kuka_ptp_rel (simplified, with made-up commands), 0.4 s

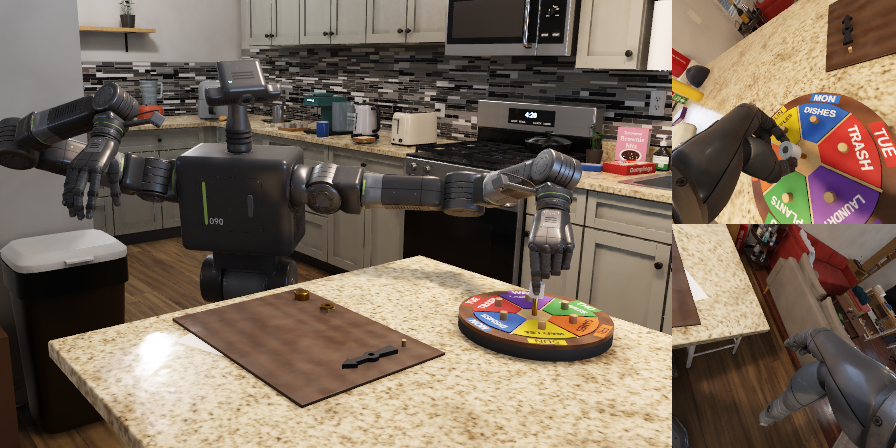R joints 122 48 -76 122 -93 99 -107, 410 -155 193, 0 0 -100, 100 0 0, 96, tips 15 -12 123, 21 106 124, 4 106 125, -13 107 122, -28 104 102. L joints -19 90 48 60 100 -81 -37, 391 696 90, 0 0 -100, -99 12 1, 11, tips 15 -27 124, 16 -62 126, 7 -45 62, -10 -42 56, -22 -42 51. Torso joints 223. Base. Camera 1620 566 484, -95 -19 -23, -20 98 1

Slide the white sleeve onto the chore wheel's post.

L: PTP_REL {A1 -0.18, A2 -1.00, A3 -0.51, A4 0.84, A5 -0.23, A6 0.93, A7 -0.07}
L: GRIP(0.0)
